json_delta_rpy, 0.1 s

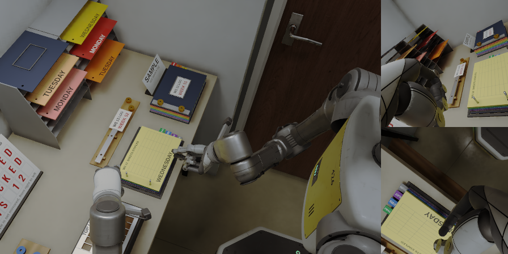R 503 -108 98, 96 1 -28, -28 0 -96, 0, tips 17 40 133, 18 63 135, 7 49 68, -11 46 61. L 617 90 161, 13 -23 -96, -49 83 -27, 0, tips 25 -68 95, 24 -59 110, 6 -43 69, -11 -41 63. Base. Camera 346 483 1128, 12 -56 -82, -95 -31 8

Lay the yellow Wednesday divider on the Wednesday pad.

{"right": {"position": {"x": 17.8, "y": -13.6, "z": 12.2}, "rotation": {"roll": 0.2, "pitch": -0.3, "yaw": 0.0}, "middle": {"middle_x": 0.0, "middle_y": 0.3, "middle_z": 1.4}, "ring": {"ring_x": 0.0, "ring_y": -0.5, "ring_z": 1.1}}}
